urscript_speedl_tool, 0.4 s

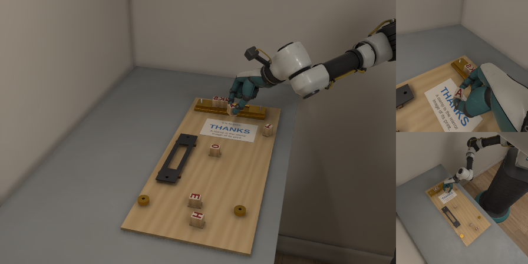R 105 578 1051, -42 90 -15, -32 0 95, 9, tips 15 31 124, 15 65 125, 6 45 63, -10 43 56, -22 42 51. Base. Camera 654, 1 53 85, 100 -1 0

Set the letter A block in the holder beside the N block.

speedl(in_tool([-0.061, 0.166, -0.029, -0.47, 0.00, 0.95]), a=5)
rq_move(255)
set_thumb([0.000, 0.000, 0.000])
set_index([0.000, 0.000, 0.000])
set_middle([0.000, 0.000, 0.000])
set_ring([0.000, 0.000, 0.000])
set_little([0.000, 0.000, 0.000])
set_base([0.000, 0.000, 0.000])
